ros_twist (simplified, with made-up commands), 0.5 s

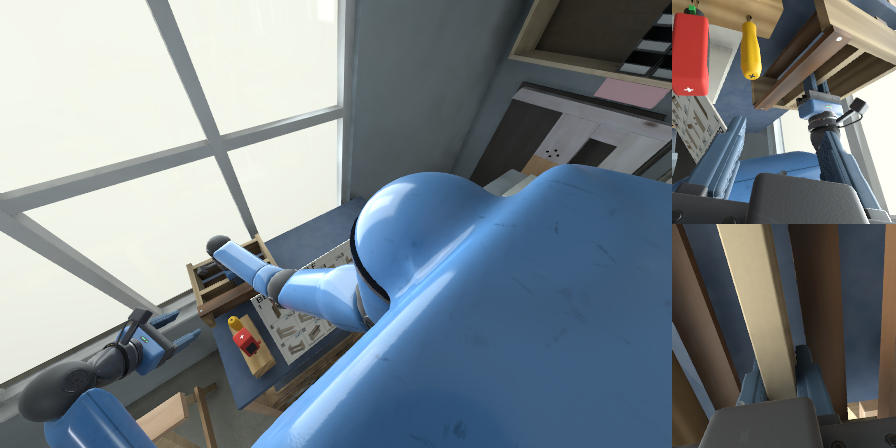R 648 -210 949, 1 2 -100, -94 35 -1, 22. L 505 -7 1171, 23 -64 -73, 96 5 26, 66. Base. Head -55 47. Camera 78 -66 1761, 39 -56 -73, -82 -57 0

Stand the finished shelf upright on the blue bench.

right_twist: {linear: {x: 0.112, y: 0.006, z: 0.192}, angular: {x: 0.19, y: -0.45, z: -0.08}}
right_gripper: {position: 0.000}
left_twist: {linear: {x: 0.000, y: 0.000, z: 0.000}, angular: {x: 0.00, y: 0.00, z: 0.00}}
left_gripper: {position: 0.066}
cmd_vel: {linear: {x: 0.000, y: 0.000}, angular: {z: 0.000}}
head: {pan: 0.00, tilt: 0.00}
